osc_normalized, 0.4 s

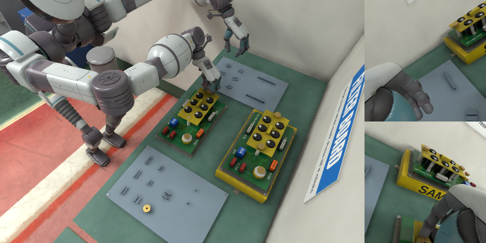R 723 260 896, 3 -2 -100, 94 -35 4, 6, tips 15 40 153, 28 79 154, 9 55 88. L 726 486 975, 1 -1 -100, -100 0 -1, 29, tips 22 -33 153, 34 -82 155, 9 -83 154. Base. Camera 1031 -477 1721, -31 50 -81, 84 54 2

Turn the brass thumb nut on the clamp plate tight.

[0.000, 0.000, 0.000, 0.000, 0.000, 0.000, 0.84, -0.017, -0.121, 0.025, -0.021, 0.116, 0.029, 0.000, 0.000, 0.000, 0.000, 0.000, 0.000, 0.000, 0.000, 0.000, 0.51, 0.000, 0.000, 0.000, 0.000, 0.000, 0.000, 0.000, 0.000, 0.000, 0.000, 0.000, 0.000]
